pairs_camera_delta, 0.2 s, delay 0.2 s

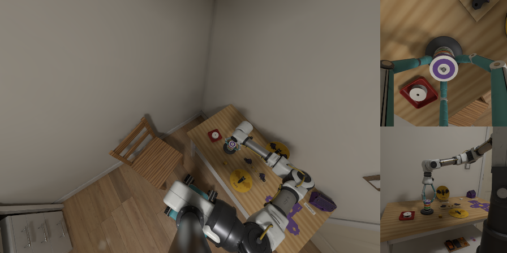R 332 139 1174, 0 43 90, -65 69 -33, 53, tips 0 -32 199, 29 16 200, -29 17 199. Base. Camera 1214, 0 -44 -90

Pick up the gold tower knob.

position x=+1 y=-8 z=-15 rotation rx=-0.3 ry=-0.3 rz=-0.4 grip=+13 thumb thumb_x=+0 thumb_y=-7 thumb_z=+0 index index_x=+6 index_y=+4 index_z=+0 middle middle_x=-6 middle_y=+3 middle_z=+0 | base forward=+0 left=+0 turn_left=+0.0
